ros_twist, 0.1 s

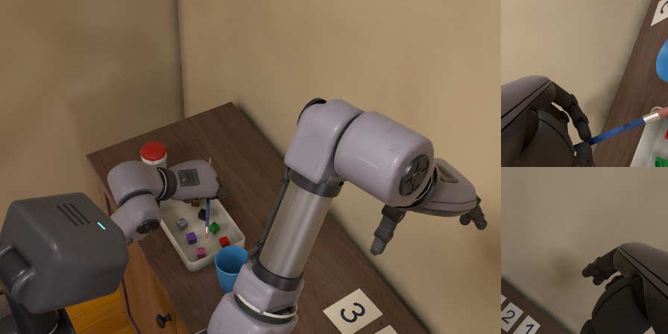R 604 -106 588, 1 2 -100, 100 9 1, 96, tips 15 -12 123, 26 105 124, 5 106 125, -16 106 122, -40 102 103. L 580 402 143, 43 35 -83, -87 41 -28, 0, tips 15 -37 108, 21 -52 109, 5 -44 67, -12 -41 60, -27 -39 54. Base. Camera 145 -460 1257, 36 58 -73, 86 -50 2

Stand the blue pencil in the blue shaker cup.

right_twist: {linear: {x: 0.000, y: 0.000, z: 0.000}, angular: {x: 0.00, y: 0.00, z: 0.00}}
right_gripper: {position: 0.096}
right_thumb: {thumb_x: 0.000, thumb_y: 0.000, thumb_z: 0.000}
right_index: {index_x: 0.000, index_y: 0.000, index_z: 0.000}
right_middle: {middle_x: 0.000, middle_y: 0.000, middle_z: 0.000}
right_ring: {ring_x: 0.000, ring_y: 0.000, ring_z: 0.000}
right_little: {little_x: 0.000, little_y: 0.000, little_z: 0.000}
left_twist: {linear: {x: 0.004, y: -0.068, z: 0.037}, angular: {x: 0.23, y: -0.29, z: -0.57}}
left_gripper: {position: 0.000}
left_thumb: {thumb_x: 0.000, thumb_y: -0.010, thumb_z: -0.010}
left_index: {index_x: 0.000, index_y: 0.013, index_z: -0.008}
left_middle: {middle_x: 0.000, middle_y: 0.000, middle_z: -0.012}
left_ring: {ring_x: 0.000, ring_y: -0.010, ring_z: 0.000}
left_little: {little_x: 0.000, little_y: -0.010, little_z: 0.000}
cmd_vel: {linear: {x: 0.000, y: 0.000}, angular: {z: 0.00}}
